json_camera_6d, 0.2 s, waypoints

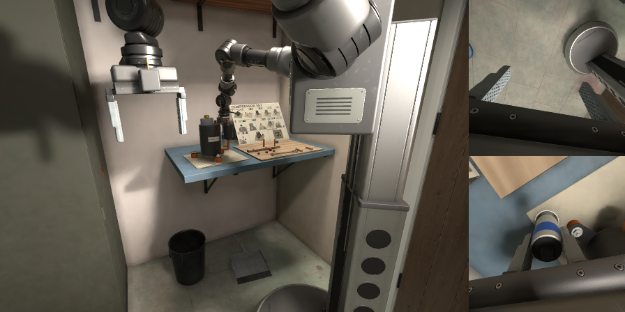R -57 -123 1330, 3 96 28, 18 27 -94, 41. L -163 -49 438, 3 96 29, 86 -17 48, 110. Base. Camera 356, -3 -96 -28
{"right": {"position": [-0.057, -0.123, 1.330], "rotation": [0.983, -0.075, 0.165, 0.179, 0.274, -0.945], "gripper": 0.041}, "left": {"position": [-0.163, -0.049, 0.438], "rotation": [-0.507, -0.236, 0.829, 0.861, -0.168, 0.479], "gripper": 0.110}, "base": [0.000, 0.000, 0.000]}

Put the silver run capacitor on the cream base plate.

{"right": {"position": [-0.055, -0.117, 1.332], "rotation": [0.983, -0.075, 0.170, 0.184, 0.276, -0.943], "gripper": 0.034}, "left": {"position": [-0.163, -0.049, 0.438], "rotation": [-0.506, -0.238, 0.829, 0.862, -0.166, 0.479], "gripper": 0.110}, "base": [0.000, 0.000, 0.000]}
